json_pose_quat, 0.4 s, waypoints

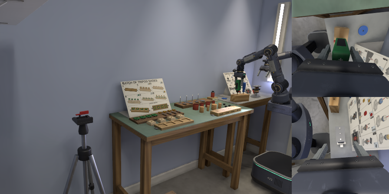R 440 -173 241, -1 57 -82, 100 1 0, 86. L 419 287 180, 0 0 -100, 99 -16 0, 66. Base. Camera -902 2296 548, 81 -54 -23, -55 -84 2
{"right": {"position": [0.440, -0.173, 0.241], "rotation": [0.214, -0.671, -0.678, -0.209], "gripper": 0.086}, "left": {"position": [0.419, 0.287, 0.180], "rotation": [0.001, 0.762, 0.647, -0.002], "gripper": 0.066}, "base": [0.000, 0.000, 0.000]}

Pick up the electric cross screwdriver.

{"left": {"position": [0.418, 0.287, 0.160], "rotation": [0.001, 0.762, 0.648, -0.001]}}
